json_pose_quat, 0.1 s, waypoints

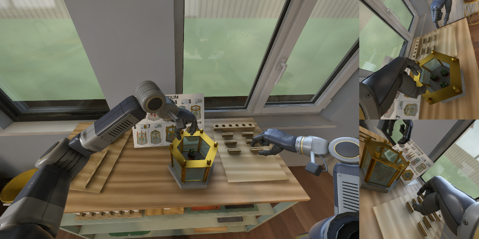R 423 -354 202, 28 20 -94, 77 54 35, 13, tips 15 27 124, 15 66 125, 7 43 74, -10 40 66, -21 40 59. L 477 -62 256, 1 0 -100, -51 86 0, 38, tips 15 -20 124, 23 -74 125, 6 -73 125, -10 -40 66, -21 -40 60. Base. Camera 118 -6 650, 75 -7 -66, -9 -100 0
{"right": {"position": [0.423, -0.354, 0.202], "rotation": [0.080, 0.454, 0.874, 0.156], "gripper": 0.013, "thumb": [0.015, 0.027, 0.124], "index": [0.015, 0.066, 0.125], "middle": [0.007, 0.043, 0.074], "ring": [-0.010, 0.040, 0.066], "little": [-0.021, 0.040, 0.059]}, "left": {"position": [0.477, -0.062, 0.256], "rotation": [0.003, -0.262, 0.965, 0.000], "gripper": 0.038, "thumb": [0.015, -0.020, 0.124], "index": [0.023, -0.074, 0.125], "middle": [0.006, -0.073, 0.125], "ring": [-0.010, -0.040, 0.066], "little": [-0.021, -0.040, 0.060]}, "base": [0.000, 0.000, 0.000]}

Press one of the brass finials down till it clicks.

{"right": {"position": [0.422, -0.355, 0.202], "rotation": [0.080, 0.454, 0.873, 0.157], "ring": [-0.010, 0.040, 0.065]}, "left": {"position": [0.477, -0.063, 0.256], "rotation": [0.004, -0.262, 0.965, 0.003], "gripper": 0.039, "thumb": [0.015, -0.019, 0.124], "index": [0.024, -0.074, 0.125], "ring": [-0.011, -0.040, 0.066]}, "base": [0.016, 0.053, -0.057]}
